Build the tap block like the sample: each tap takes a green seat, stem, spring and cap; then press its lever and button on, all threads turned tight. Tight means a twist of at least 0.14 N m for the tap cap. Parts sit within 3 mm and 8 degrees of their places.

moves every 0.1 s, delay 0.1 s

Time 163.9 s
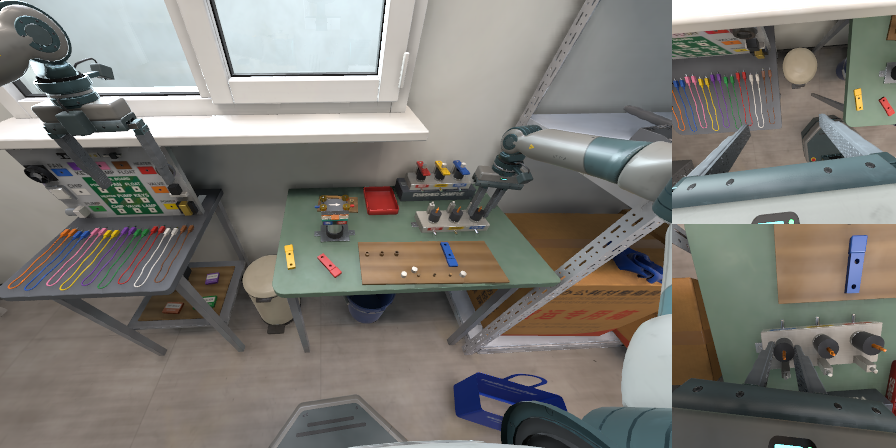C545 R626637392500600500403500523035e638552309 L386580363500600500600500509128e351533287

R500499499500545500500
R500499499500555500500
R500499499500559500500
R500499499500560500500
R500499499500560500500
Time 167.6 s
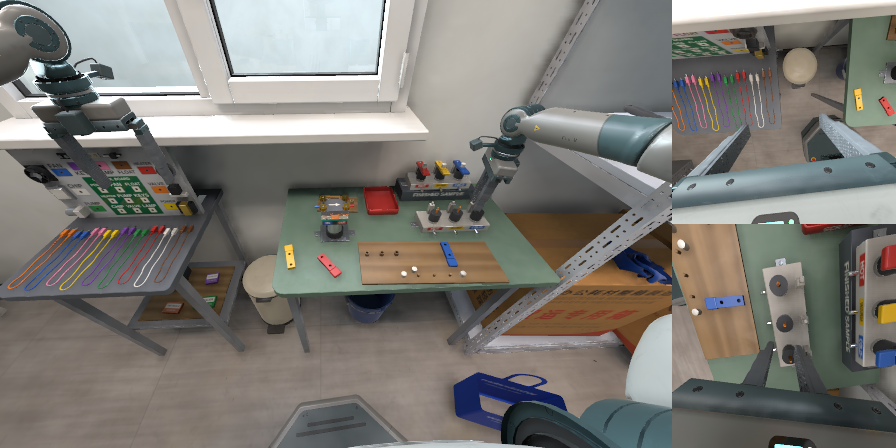C545 R615624389500600500523500597038e638543308 L386580363500600500600500509128e351533287

R429503478500460500500
R429504478500460500500
R429505478499460501500
R430507478499460501500e476497522
R430508478499460501500
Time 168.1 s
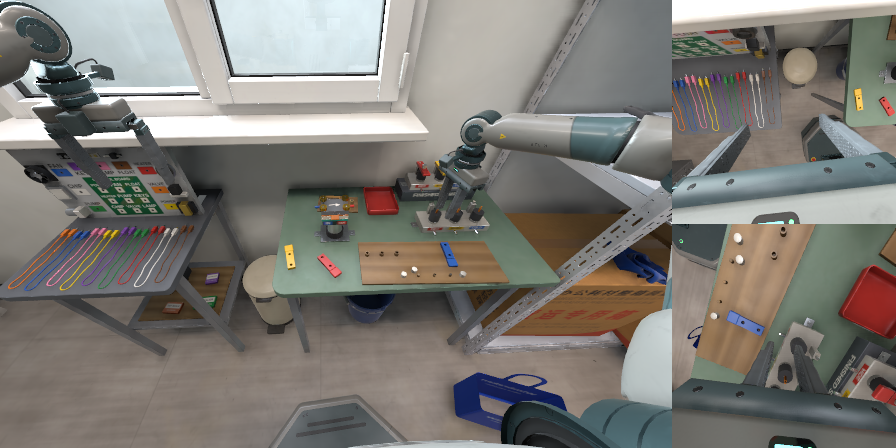C545 R586626382501600500467500594038e634542313 L386580363500600500600500509128e351533287

R430510478500460501500
R430510478500460501500
R431510478500460501500
R431510478500460501500
R431510479500460501500e456502529
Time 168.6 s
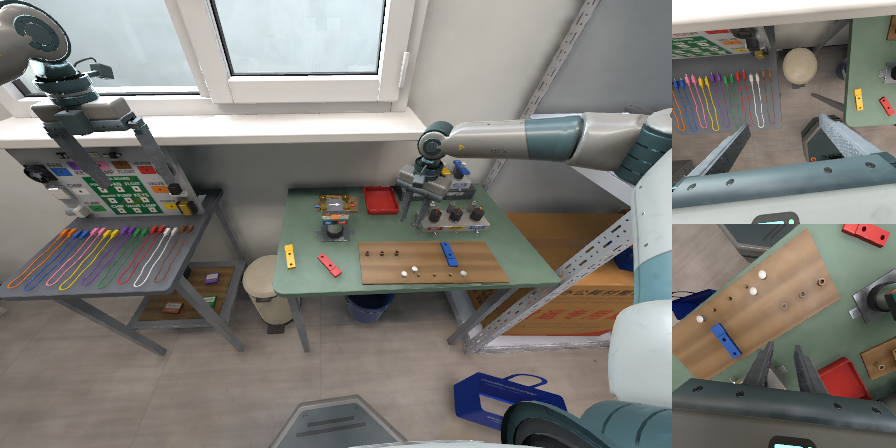C545 R555630373500600500418500557038e619542325 L386580363500600500600500509128e352533287

R430511478500460500500
R430510478500460500500
R430510478500460501500
R431510479500460501500
R431511479500460501500
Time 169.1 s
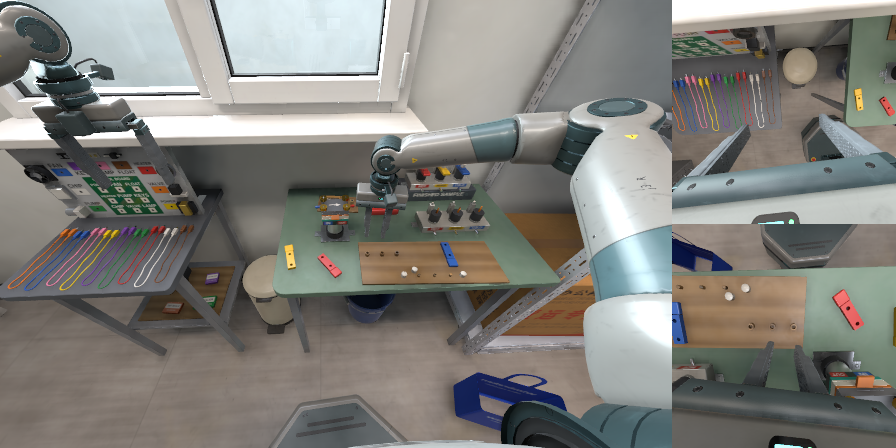C545 R529634367501600500400501510038e604543335 L386581363500600500600500509128e352533287

R431510479500460501500e440507520
R431510478500461501500
R438509480500464501500
R449507484500471501500
R466505489500480501500
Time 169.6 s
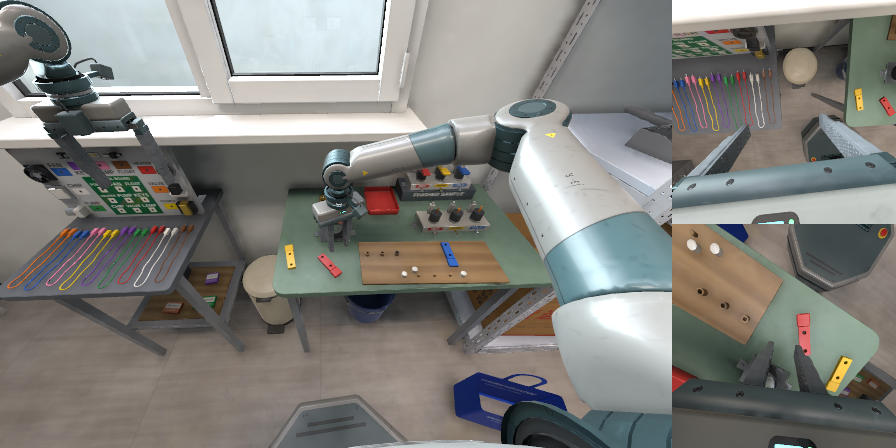C545 R499639359501600500413500451038e577547344 L386580362500600500600500509128e352533287

R482502493
hold
hold
R500499499500499500500
hold
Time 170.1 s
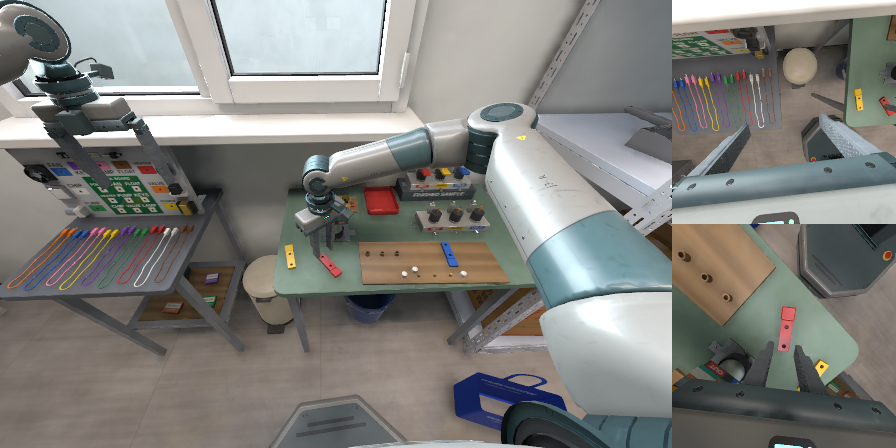C545 R492640357500600500420500440038e572548345 L387580362500600500600500509128e352533287

hold
hold
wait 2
R502499500
R503499500
hold
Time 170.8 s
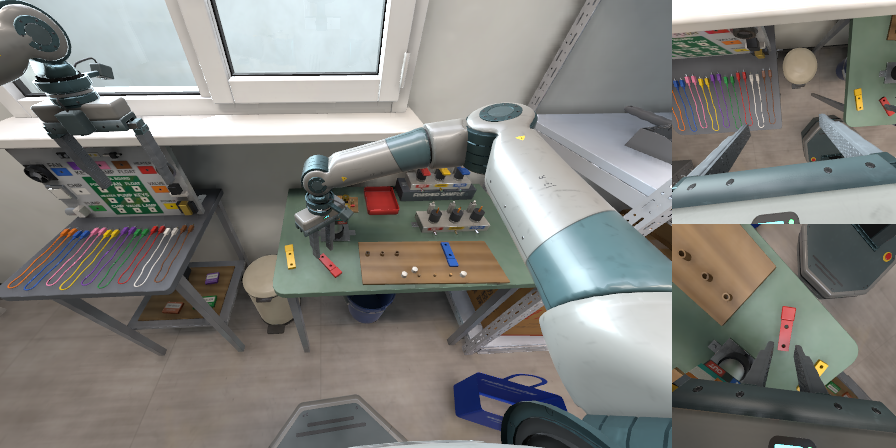C545 R492640357500600500420500440038e572548345 L386580363500600500600500509128e352533287

hold
hold
hold
R500510498
R500520498
R500527498
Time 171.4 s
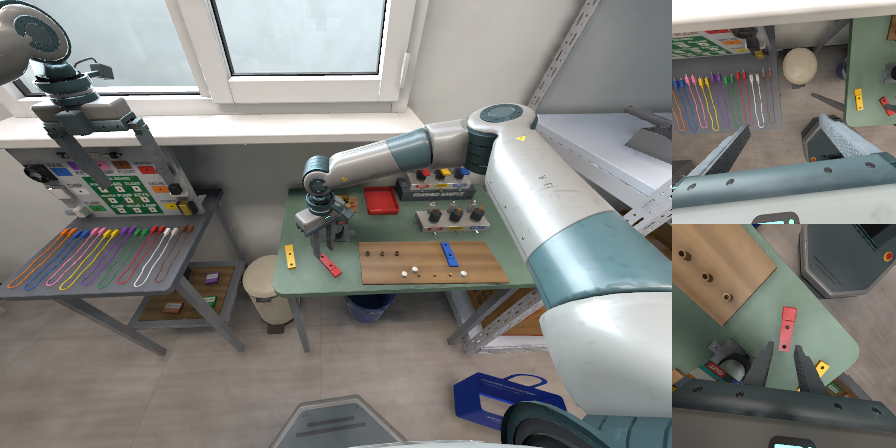C545 R492641357500600500420500440038e573548345 L386580363500600500600500509128e352533287

R501526499500499500500
R501518498
hold
hold
R501500499501500501462
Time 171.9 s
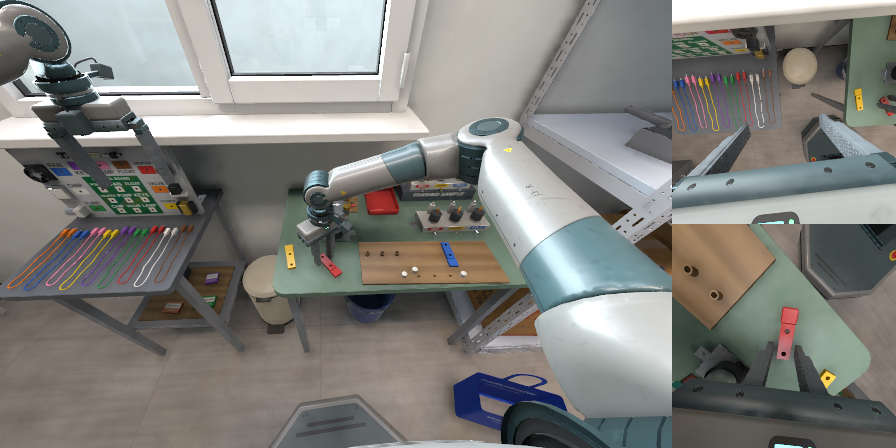C545 R492650356501600499421500439038e571554345 L387580362500600500600500509128e352533287

hold
hold
R501500500500500500500
hold
hold
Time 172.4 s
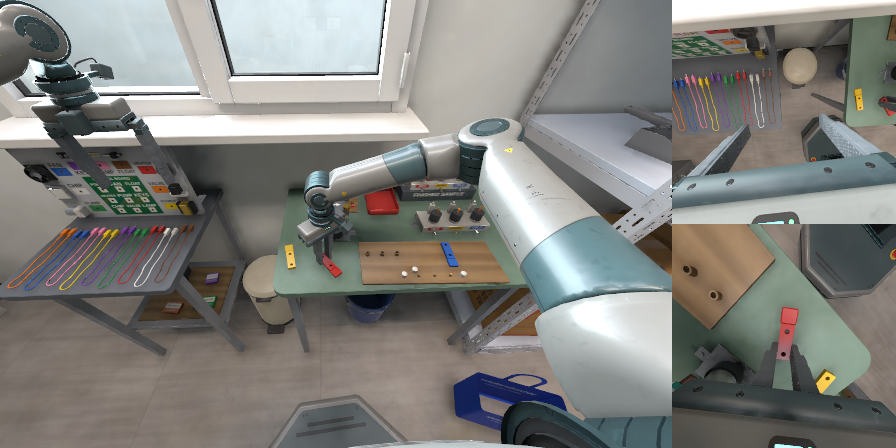C545 R492650357500600500421500439023e572554345 L386580363500600500600500509128e352533287

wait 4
R500500499
hold
hold
R500485499
R501469499
R501448500e503467498
R501435499
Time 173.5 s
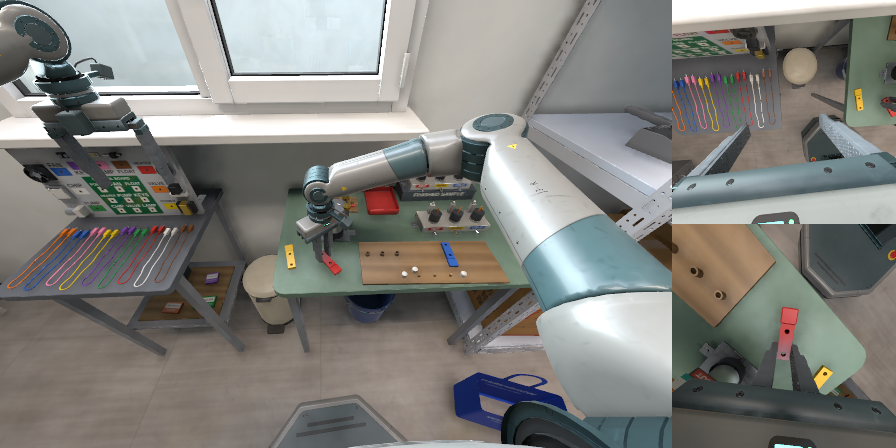C545 R492644356500600500421500439023e572552345 L387580362500600500600500509128e352533287

R501427499
R501426499
R502425500
R506428501
R519440505500503500500
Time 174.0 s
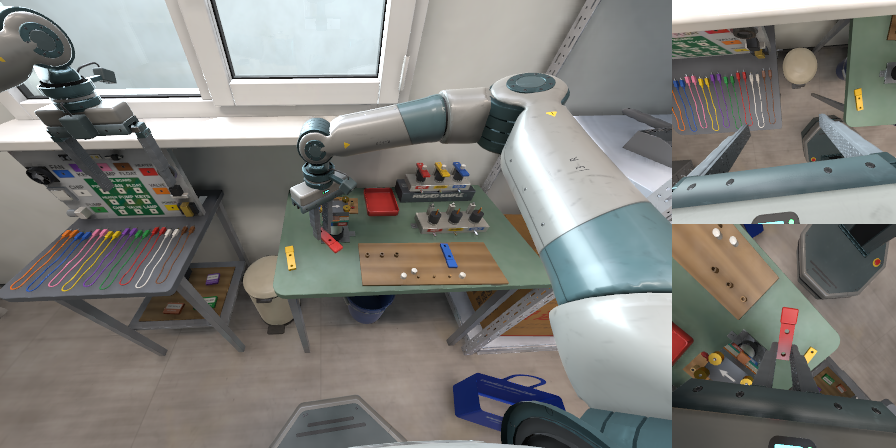C545 R492614357500600500421500439023e575533342 L386582363500600500600500509128e352534287

R535456509500507500500
R552476515500510500500e543488487
R564490519500512500500
R570498521500513499500
R572501521500514499500
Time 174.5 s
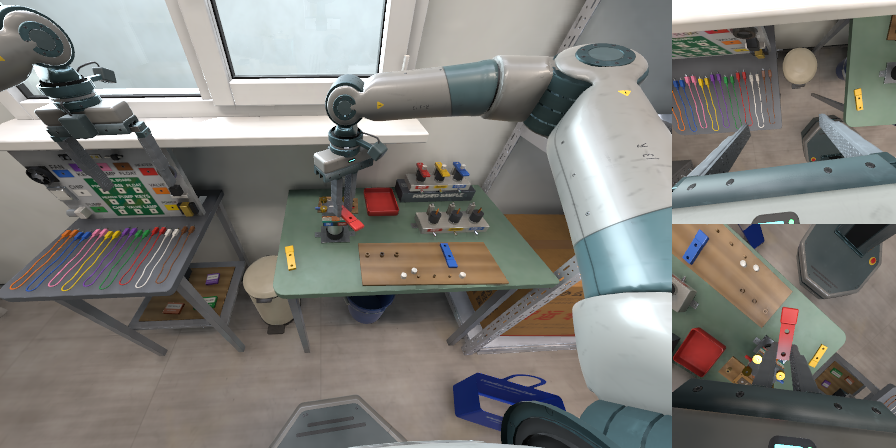C545 R512603362500600500414500450023e593528336 L387582363500600500600500509128e352534287

R572503521500514499500
R572505521500513500500
R572508522500513500500e547511479
R572510522500513500500e544511478
R572512522500514499500
